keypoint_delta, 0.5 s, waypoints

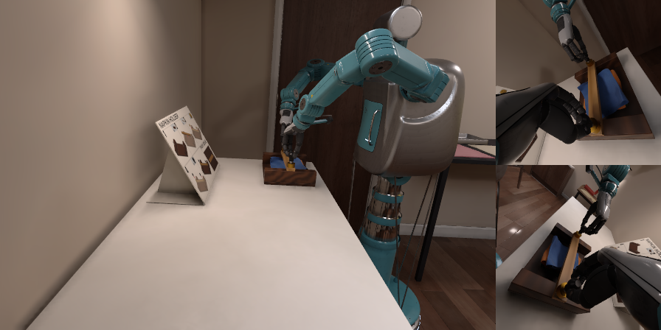R 187 312 1391, 0 100 1, -28 1 -96, 18, tips 15 30 124, 24 64 125, 5 64 124. L 183 311 1153, 0 100 0, 47 0 -88, 19, tips 15 -30 124, 23 -63 125, 6 -63 124. Base. Camera 436, 1 30 95, 100 -4 0

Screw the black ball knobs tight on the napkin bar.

R499500500504500481495499518t503529488i498487496m500486494 L499500499483499511516499490t503470488i498513495m499513494 B500501500
